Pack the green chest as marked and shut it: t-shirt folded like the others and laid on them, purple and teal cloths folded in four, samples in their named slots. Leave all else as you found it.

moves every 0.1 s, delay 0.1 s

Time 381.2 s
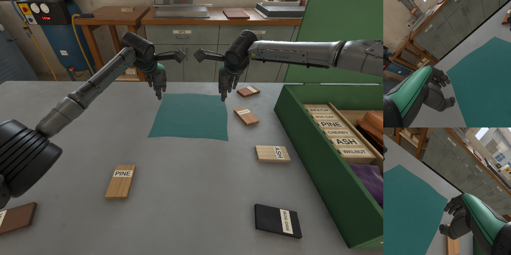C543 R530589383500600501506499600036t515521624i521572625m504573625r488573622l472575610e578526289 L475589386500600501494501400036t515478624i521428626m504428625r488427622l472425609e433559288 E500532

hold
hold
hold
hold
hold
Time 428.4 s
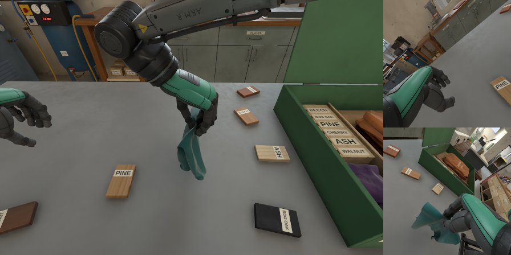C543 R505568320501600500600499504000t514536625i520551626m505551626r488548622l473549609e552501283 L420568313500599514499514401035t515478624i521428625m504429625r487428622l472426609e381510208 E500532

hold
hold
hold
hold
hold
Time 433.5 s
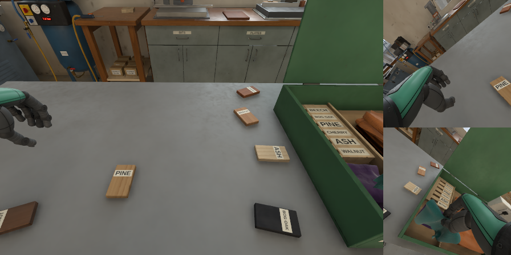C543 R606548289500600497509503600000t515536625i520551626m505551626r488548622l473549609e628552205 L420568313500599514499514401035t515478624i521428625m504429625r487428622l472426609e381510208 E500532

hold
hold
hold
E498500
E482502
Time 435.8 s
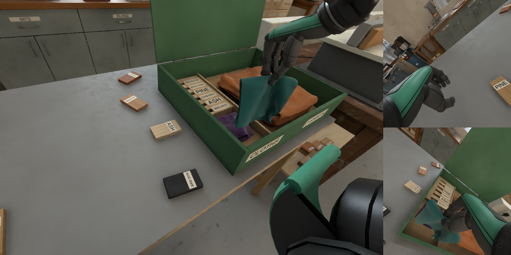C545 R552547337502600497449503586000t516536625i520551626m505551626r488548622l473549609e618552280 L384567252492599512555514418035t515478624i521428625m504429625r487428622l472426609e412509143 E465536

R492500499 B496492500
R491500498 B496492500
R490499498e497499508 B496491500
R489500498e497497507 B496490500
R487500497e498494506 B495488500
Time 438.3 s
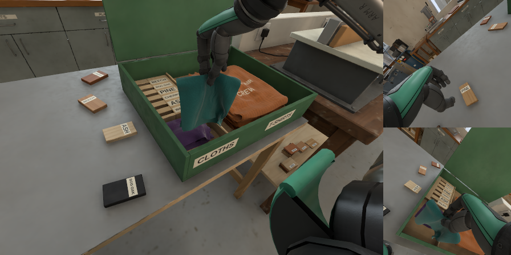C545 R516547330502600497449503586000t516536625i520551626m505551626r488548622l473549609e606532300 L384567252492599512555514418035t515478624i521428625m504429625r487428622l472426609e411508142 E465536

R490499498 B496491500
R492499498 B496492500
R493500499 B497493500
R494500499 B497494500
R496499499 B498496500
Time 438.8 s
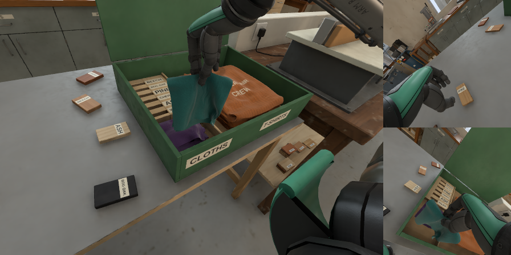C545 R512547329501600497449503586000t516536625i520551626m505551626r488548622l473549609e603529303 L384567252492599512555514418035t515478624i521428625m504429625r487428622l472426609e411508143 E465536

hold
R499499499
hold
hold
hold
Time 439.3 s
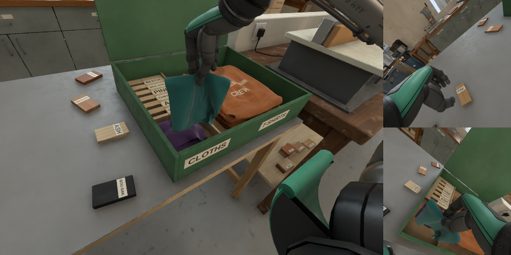C545 R511547329502600497449503586000t516536625i520551626m505551626r488548622l473549609e603528304 L385567252492599512555514418035t515478624i521428625m504429625r487428622l472426609e412508143 E465536

hold
hold
hold
hold
hold
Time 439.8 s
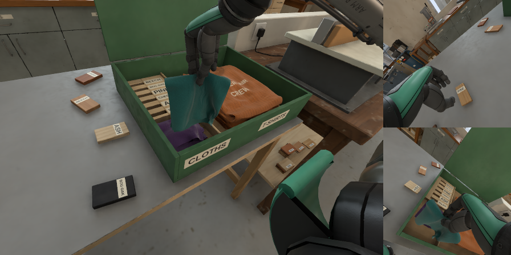C545 R511547329501600497449503586000t516536625i520551626m505551626r488548622l473549609e603528303 L385567252492599512555514418035t515478624i521428625m504429625r487428622l472426609e412508143 E465536

hold
hold
hold
hold
hold
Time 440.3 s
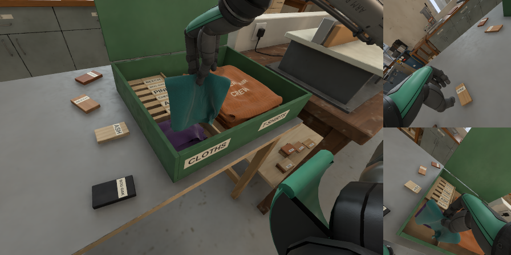C545 R511547329501600497449503586000t516536625i520551626m505551626r488548622l473549609e603528303 L385567252492599512555514418035t515478624i521428625m504429625r487428622l472426609e412508143 E465536

hold
hold
hold
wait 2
R500501500500498500500
R500502501500496500500
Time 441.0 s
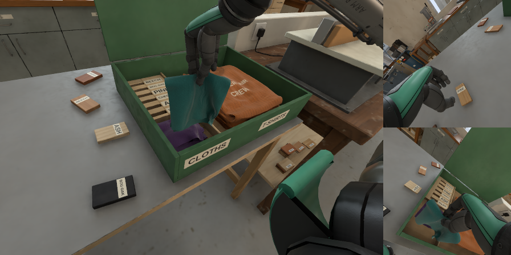C545 R511547329501600497449503586000t516536625i520551626m505551626r488548622l473549609e603528303 L385567252492599512555514418035t515478624i521428625m504429625r487428622l472426609e412508143 E465536

R500505502500493500500
R500507503500491500500
R500510503500490500500
R500512503500489500500
R500514503499489501500
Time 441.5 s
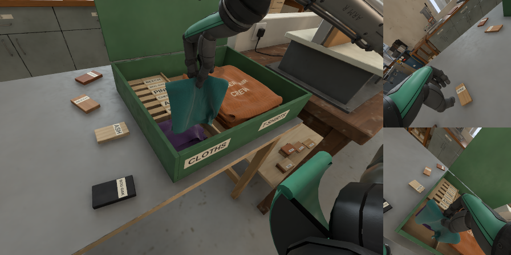C545 R511550330502600498439503579000t516536625i520551626m505551626r488548622l473549609e605530302 L385567252492599512555514418035t515478624i521428625m504429625r487428622l472426609e412508143 E465536

R500515503499488501500
R500516502500489500500
R500517502500491500500
R499520501500493500500
R499522501499494500500
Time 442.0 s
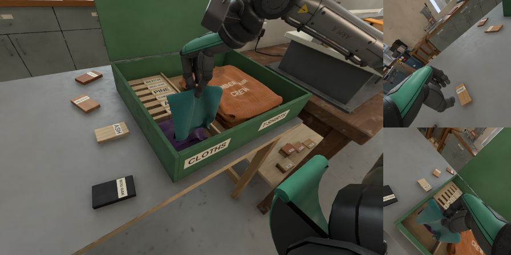C545 R511558332503600498425504567000t516536625i520551626m505551626r488548622l473549609e607534299 L385567252492599512555514418035t515478624i521428625m504429625r487428622l472426609e412508142 E465536

R500524501500494499500
R500523501500495499500
R500519500
R500513500499498500500
R500507500
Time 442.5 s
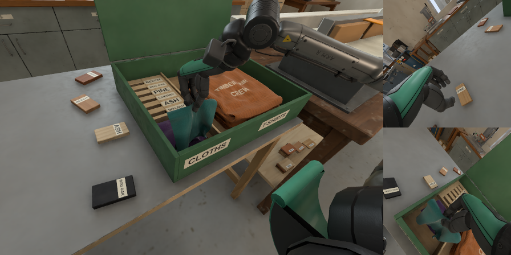C545 R510569332504600497420505560000t516536625i520551626m505551626r488548622l473549609e609536298 L385567252492599512555514418035t515478624i521428625m504429625r487428622l472426609e412508142 E465536

R500503500500499500500
hold
hold
hold
hold
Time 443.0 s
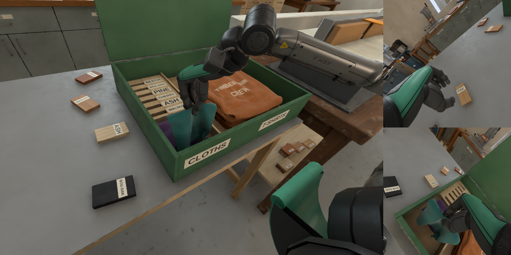C545 R510571332504600497419505558000t516536625i520551626m505551626r488548622l473549609e609537297 L385567252492599512555514418035t515478624i521428625m504429625r487428622l472426609e412508143 E465536

hold
hold
hold
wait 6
R500502500
R499505501
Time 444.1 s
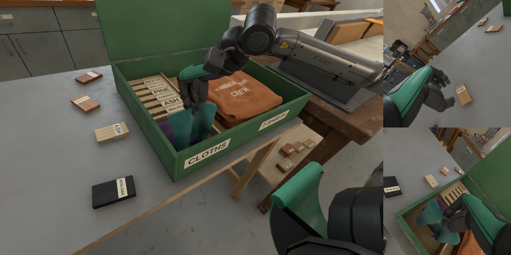C545 R510571332504600497419505558000t516536625i520551626m505551626r488548622l473549609e609537297 L385567252492599512555514418035t515478624i521428625m504429625r487428622l472426609e412508143 E465536

R498509502499500499500
R497512504
R497514506499500499500
R496515507499500499500
R494514509499500498500
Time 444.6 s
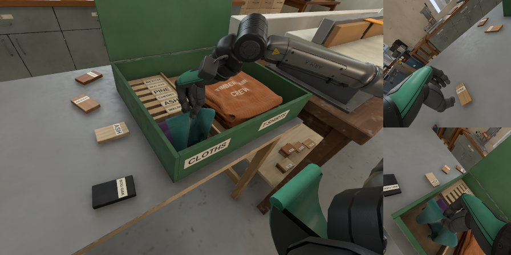C545 R509576334505600496419507558000t516536625i520551626m505551626r488548622l473549609e608536299 L385567252492599512555514418035t515478624i521428625m504429625r487428622l472426609e412508143 E465536

R492514511499500498500
R491512513499500498500
R491512513499500498500
R491512513499500498500
R491513513499501498500
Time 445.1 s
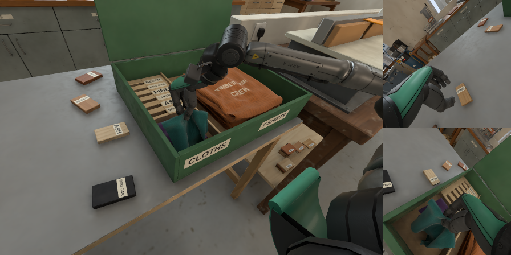C545 R506582339509599494419511558000t516536625i520551626m505551626r488548622l473549609e603535304 L385567252492599512555514418035t515478624i521428625m504429625r487428622l472426609e412508142 E465536

R491513513498501497500e486493513
R492513512498501497500e484492513
R492513512498502497500
R492515511498502496500
R493515511497502496500
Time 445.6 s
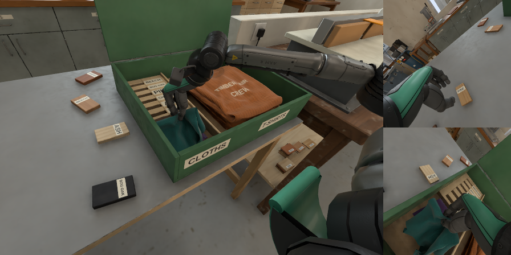C545 R501589346513599490421517559000t516536625i520551626m505551626r488548622l473549609e595532311 L385567252492599512555514418035t515478624i521428625m504429625r487428622l472426609e412508143 E465536

R494515509497502496500
R495514508498503497500
R495512506499503498500
R497510504499502498500
R498507503
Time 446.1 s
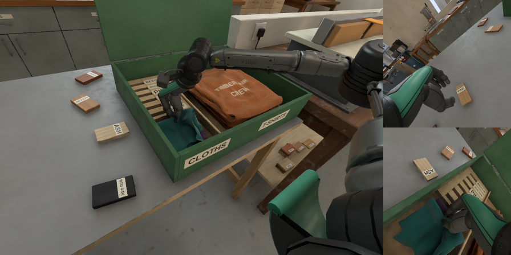C545 R498596350519597485425524561000t516536625i520551626m505551626r488548622l473549609e588531316 L385567252492599512555514418035t515478624i521428625m504429625r487428622l472426609e412508142 E465536

hold
R500500500500500500500
hold
R500499500
hold
Rt501518494i500490496m500496497r500501500l499502500
Rt500507497i500500499m499504499r499508500l498508501
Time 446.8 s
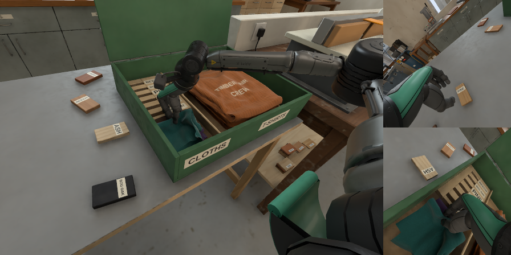C545 R498598351520597484426526562000t516536625i520551626m505551626r488548622l473549609e586531316 L385567252492599512555514418035t515478624i521428625m504429625r487428622l472426609e412508143 E465536

R499500501t499495499i500513501m499513500r500516500l499515501
R499500501500500501500t499489500i500516501m500513500r500517500l500516500
R499499501t499487501i500516500m500512500
R500499501501500501500t500492501i500507499r500507500l501507499
R500498501501501501500t500498500i500501499
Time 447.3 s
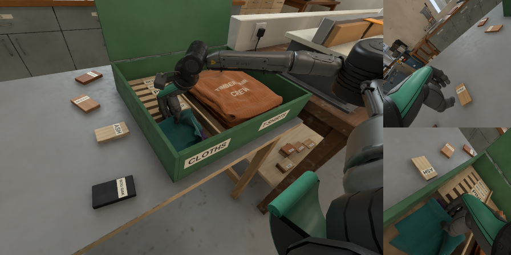C545 R498598351519597484425525562022t515528624i521566627m504565625r487565622l472566610e586531316 L385567252492599512555514418035t515478624i521428625m504429625r487428622l472426609e412508142 E465536

R500498500501501501500
R500496500501501502500l500501500
R500495501502501502500
R501494501502501502500
R502493500502501502500
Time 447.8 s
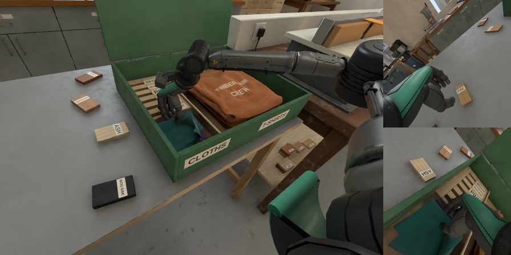C545 R497597351516598486426522563026t515526624i521567626m504568625r487568622l472570609e587531316 L385567252492599512555514418035t515478624i521428625m504429625r487428622l472426609e412508142 E465536

R502492499502502502500
R502490499502503502500
R503488498502503502500
R504486498502503503500
R505484498503503503500
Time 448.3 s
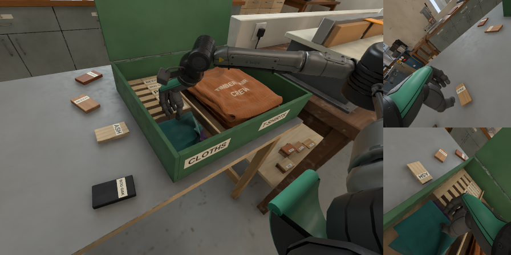C545 R498593351513599489427517567026t515526624i521567626m504568625r487568622l472570609e591531314 L385567252492599512555514418035t515478624i521428625m504429625r487428622l472426609e412508142 E465536

R507482498504504503500
R508480496504505503500
R509478495503505504500
R507480496502504503500
hold
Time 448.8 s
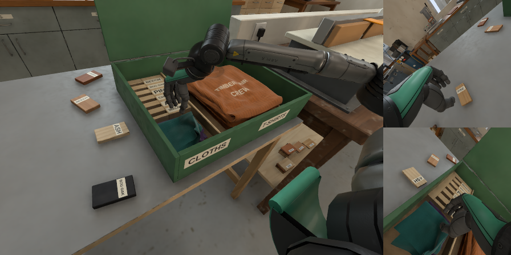C545 R501583350506600494432508573026t515526624i521567626m504568625r487568622l472570609e597532309 L385567252492599512555514418035t515478624i521428625m504429625r487428622l472426609e412508142 E465536

hold
R500500501500500500500
R500500500
Rt500503500i500496500m500497500r500496500l500497500
R500498499500502500500t500505500i500494500m500495500r500494500l500495500
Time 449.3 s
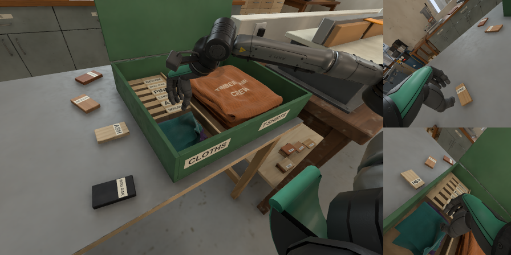C545 R502581350505600495433507574026t515526624i521567626m504568625r487568622l472570609e598532308 L385567252492599512555514418035t515478624i521428625m504429625r487428622l472426609e412508142 E465536

R500497499500505500500i500494500m500495500r500494500l500495500
R500496498500507500500t500504500m500495500r500496500l500496500
R501495497499509499500t500503499i500497499m500499499
R501494496499512499500t501508498i500495498m500498499
R501494495499515499500t500501500i500499500
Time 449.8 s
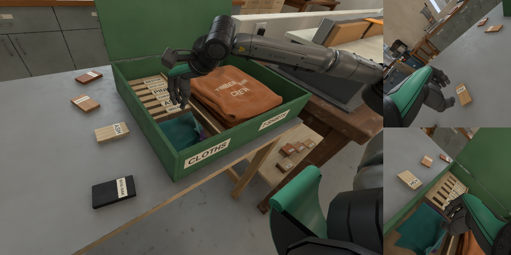C545 R503579349504600494440507579014t515532624i521560625m504561625r487561622l472564609e598532309 L385567252492599512555514418035t515478624i521428625m504429625r487428622l472426609e412508142 E465536

R502494495499517499500t500505499i500497500m500498500
R502494494498519499500t501509497i500495499m500497500e493493505
R501495494498519499500t499498501i500502500m500500501e492492506
R501496494498519499500t499495502e491492507
R502498495498519499500e490494506
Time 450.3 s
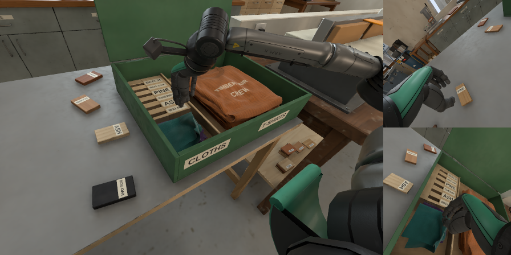C545 R503577346503599490463510592001t516541622i521555624m504559625r487561622l472563609e595530311 L384567252492599512555514418035t515478624i521428625m504429625r487428622l472426609e412508143 E465536

R502498495499519499500e490494505
R502498495499519499500e490493505
R501499495498519499500
R501499495498519499500
R501501495498519500500
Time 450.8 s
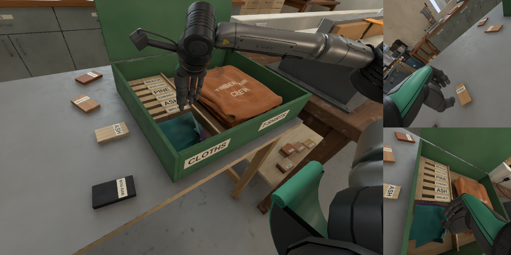C545 R504576343500599487498513599011t515534625i521560625m504560625r487561622l472563609e590526314 L385567252492599512555514418035t515478624i521428625m504429625r487428622l472426609e412508143 E465536

R502502495498519500500
R502504496498519501500
R501505496498519500500
R501506495498519500500
R501507495499519500500
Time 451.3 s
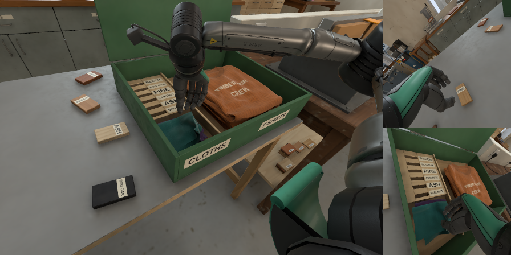C545 R504577341494599484530517594011t515534625i521560625m504560625r487561622l472563609e585525316 L384567252492599512555514418035t515478624i521428625m504429625r487428622l472426609e412508143 E465536

R502509496499520501500
R502511496498519501500
R502512497498519500500
R502516497499517500500e492500504
R502520498499515500500
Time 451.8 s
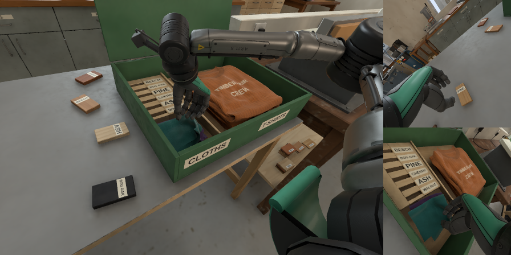C545 R505582339487598484559520578011t515534625i521560625m504560625r487561622l472563609e580526319 L384567252492599512555514418035t515478624i521428625m504429625r487428622l472426609e412508143 E465536

R502524498499512500500
R501525498500510500500
R501522498500508500500
R501516499500505500500
R501508500500503500500
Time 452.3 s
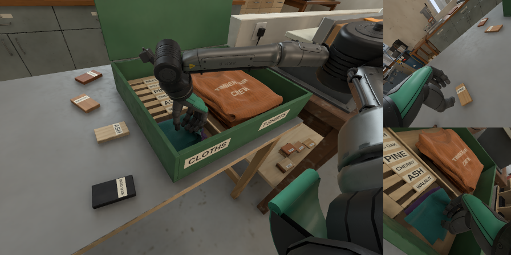C545 R505593338484598486574521564011t515534625i521560625m504560625r487561622l472563609e577528320 L385567252492599512555514418035t515478624i521428625m504429625r487428622l472426609e412508142 E465536

hold
hold
hold
R501501501501500499500
R503502502502500498500
R506504504503500497500
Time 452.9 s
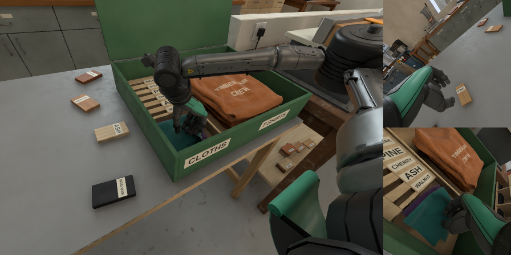C545 R506595338484598487576521562011t515534625i521560625m504560625r487561622l472563609e577528320 L385567252492599512555514418035t515478624i521428625m504429625r487428622l472426609e412508142 E465536

R509504505503500496500
R510503506504500495500
R510501507504500495500
R510500507504500495500
R511499507504500495500
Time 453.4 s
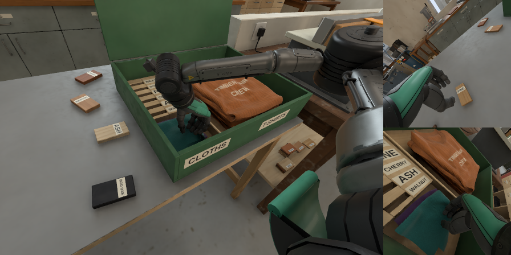C545 R510597341491599493577512563011t515534625i521560625m504560625r487561622l472563609e577529320 L385567252492599512555514418035t515478624i521428625m504429625r487428622l472426609e412508142 E465536

R510499506505500495500
R510500506505500494500
R509500506505500494500
R508501506504500494500
R507501505504500495500
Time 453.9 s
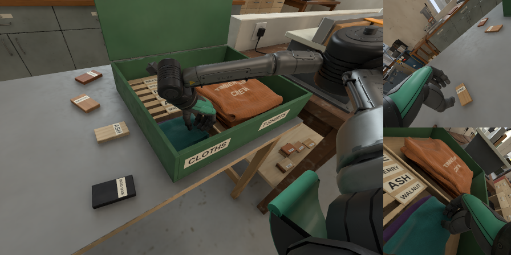C545 R515597344500600500578500563011t515534625i521560625m504560625r487561622l472563609e577529320 L385567252492599512555514418035t515478624i521428625m504429625r487428622l472426609e412508142 E465536

R506502504504500495500
R505501503503499496500
R504501502502500497500
hold
R500500500501500500500
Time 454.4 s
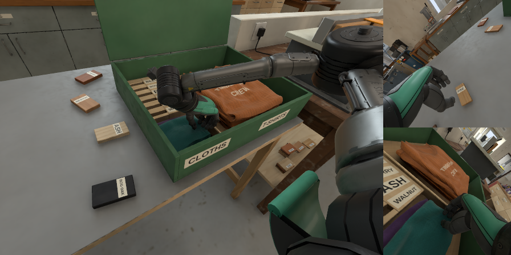C545 R518598347508600506577490563011t515534625i521560625m504560625r487561622l472563609e576529321 L385567252492599512555514418035t515478624i521428625m504429625r487428622l472426609e412508142 E465536

Re498497500
hold
hold
hold
R501503500
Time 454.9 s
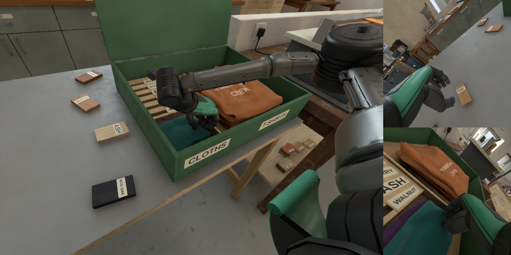C545 R518598347508599507577490563011t515534625i521560625m504560625r487561622l472563609e575528321 L385567252492599512555514418035t515478624i521428625m504429625r487428622l472426609e412508142 E465536

R501506500
R500508499
R499509499
R499509499
R500508500
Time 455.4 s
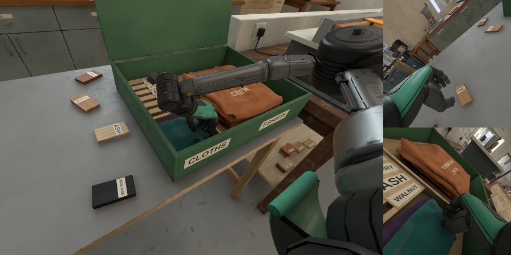C545 R518601347508599507577490563011t515534625i521560625m504560625r487561622l472563609e575529321 L385567252492599512555514418035t515478624i521428625m504429625r487428622l472426609e412508142 E465536

hold
Rt501499500
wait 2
R500498500
R500494500
R499490500
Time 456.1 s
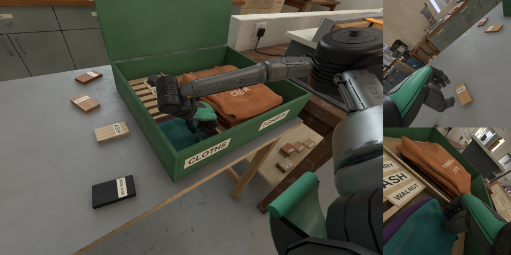C545 R518602347508599507577490563012t515533624i521560625m504560625r487561622l472563609e574530322 L385567252492599512555514418035t515478624i521428625m504429625r487428622l472426609e412508142 E465536

R499487501t500499500
R498485502
R498484503t499500500
R495485505t500501500
R492486509
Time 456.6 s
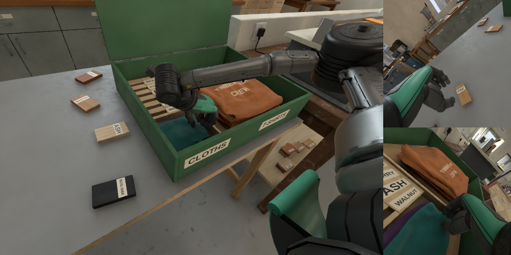C545 R517596347508599507577490563012t515533624i521560625m504560625r487561622l472563609e575528321 L385567252492599512555514418035t515478624i521428625m504429625r487428622l472426609e412508142 E465536

R490488512
R490491514
R490498515
R491503515
R493509513
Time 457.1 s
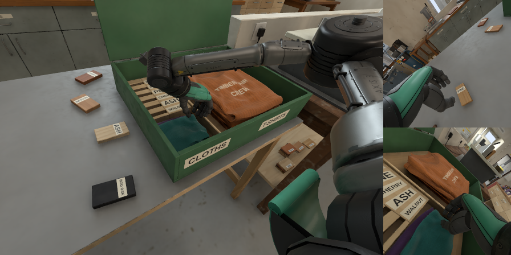C545 R512592354508599507577490563012t515534624i521560625m504560625r487561622l472563609e571526322 L385567252492599512555514418035t515478624i521428625m504429625r487428622l472426609e412508142 E465536

R495511510
R498514506
R499515502
R500515501e496501501
R500515500
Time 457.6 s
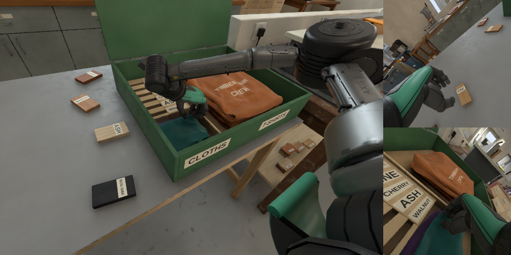C545 R511598357508599507577490563012t515534624i521560625m504560625r487561622l472563609e567528323 L385567252492599512555514418035t515478624i521428625m504429625r487428622l472426609e412508142 E465536

R500512500
R501510499
hold
hold
hold
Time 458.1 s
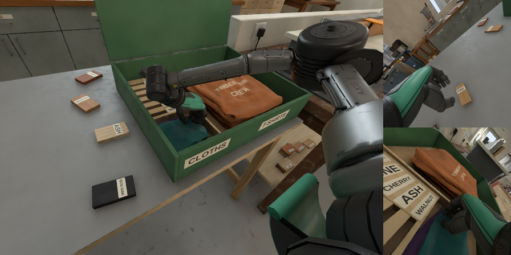C545 R511603358508599507577490563012t515534624i521560625m504560625r487561622l472563609e566529324 L385567252492599512555514418035t515478624i521428625m504429625r487428622l472426609e412508142 E465536

R500500500
R500497500
R500491500
R500482499
R499475498
R499470497
R498469496499501501500
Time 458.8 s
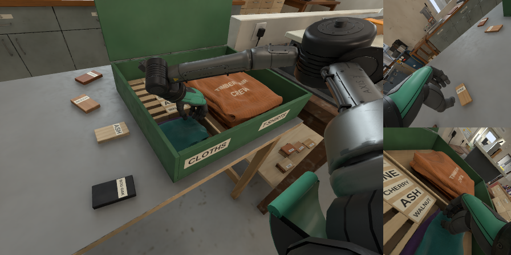C545 R511597357508599507577490563012t515534624i521560625m504560625r487561622l472563609e567527323 L385567252492599512555514418035t515478624i521428625m504429625r487428622l472426609e412508142 E465536

R498470494498502502500
R498471491497502503500e505484496
R498472487497502504500e505481495 Le500499500
R497472484497503504500e503479494
R497477484497503503500e503481494
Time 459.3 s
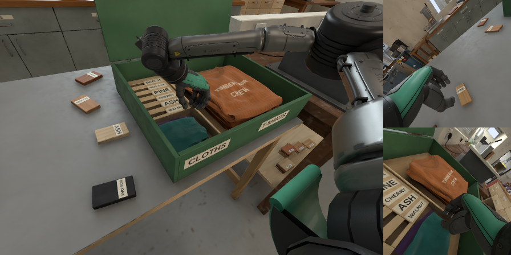C545 R509583353504600504579495561012t515534624i521560625m504560625r487561622l472563609e570521321 L384567252492599512555514418035t515478624i521428625m504429625r487428622l472426609e412509143 E465536

R497481487498502502500
R499489491498501501500
R499494496
R500498499
hold
